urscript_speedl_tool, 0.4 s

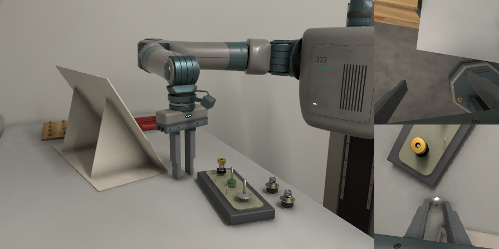R -15 346 822, 0 100 1, -79 0 -62, 29. L 403 164 467, 0 100 0, -62 0 78, 128. Base. Camera 361, 0 26 97, 100 1 0

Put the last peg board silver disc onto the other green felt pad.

speedl(in_tool([0.030, -0.001, -0.096, 0.00, 0.00, 0.00]), a=5) # right
rq_move(253) # right
speedl(in_tool([0.000, 0.000, 0.000, 0.00, 0.00, 0.00]), a=5) # left
rq_move(0) # left
set_base([0.000, 0.000, 0.000])
